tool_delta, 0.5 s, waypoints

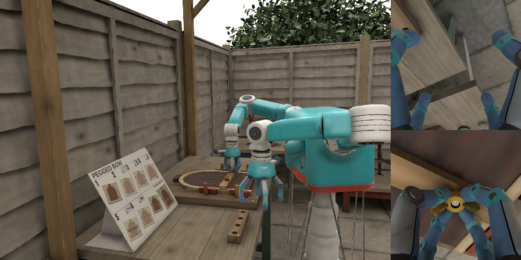R 178 471 1607, 0 100 0, 58 0 82, 17, tips 0 -17 122, 16 0 122, 0 13 121, -14 0 122. L 192 373 940, 0 100 1, 100 0 -2, 102, tips 0 58 123, 57 0 123, 0 -58 123, -58 0 123. Base. Camera 557, -1 15 99, 100 4 0

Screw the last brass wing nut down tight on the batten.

R500500500500500589485t500510495i486499493m500489494r514499493 L500500500500500500501t500500500i500500500m500500500r500500500 B500500500
